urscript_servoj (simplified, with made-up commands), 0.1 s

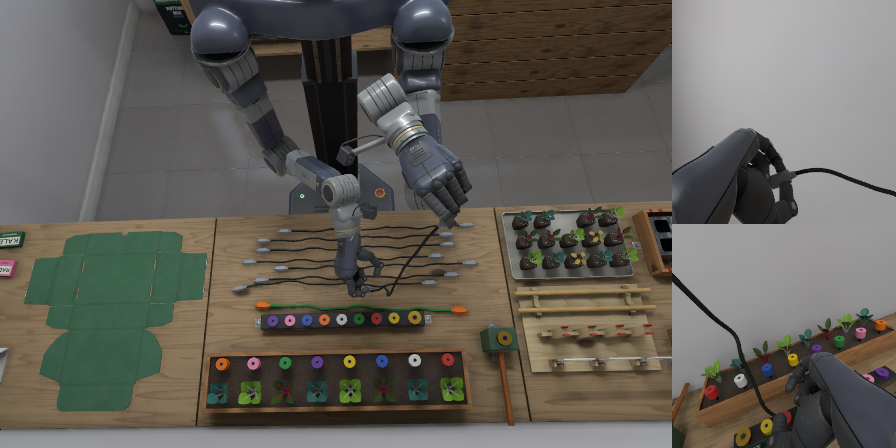R joints -44 24 3 94 -30 -67 92, 537 97 187, 43 61 -66, 81 -58 0, 16, tips 17 25 107, 17 69 108, 6 43 74, -10 40 66, -21 39 60. L joints 1 66 -25 115 -32 -101 0, 529 207 544, 65 52 -55, -65 1 -76, 3, tips 18 -33 107, 18 -57 108, 6 -45 63, -10 -43 56, -22 -42 51. Torso joints 658. Base. Camera 760 55 1143, -37 -4 -93, 2 100 -5
right: servoj([-0.7659, 0.4118, 0.0463, 1.6492, -0.5234, -1.1671, 1.6094])
right: rq_move(212)
right: set_thumb([0.017, 0.025, 0.107])
right: set_index([0.017, 0.069, 0.108])
right: set_middle([0.006, 0.043, 0.074])
right: set_ring([-0.010, 0.040, 0.066])
right: set_little([-0.021, 0.039, 0.060])
left: servoj([0.0228, 1.1581, -0.4416, 2.0099, -0.5621, -1.7588, -0.0054])
left: rq_move(248)
left: set_thumb([0.018, -0.033, 0.107])
left: set_index([0.018, -0.057, 0.108])
left: set_middle([0.006, -0.045, 0.063])
left: set_ring([-0.010, -0.043, 0.056])
left: set_little([-0.022, -0.042, 0.051])
set_torso([0.658])
set_base([0.000, 0.000, 0.0000])

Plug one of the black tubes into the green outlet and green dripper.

right: rq_move(208)
right: set_thumb([0.017, 0.024, 0.107])
right: set_little([-0.021, 0.039, 0.059])
left: rq_move(255)
left: set_thumb([0.019, -0.040, 0.104])
left: set_index([0.019, -0.051, 0.105])
left: set_ring([-0.011, -0.044, 0.056])
left: set_little([-0.022, -0.041, 0.051])
set_base([0.000, 0.000, -0.0002])
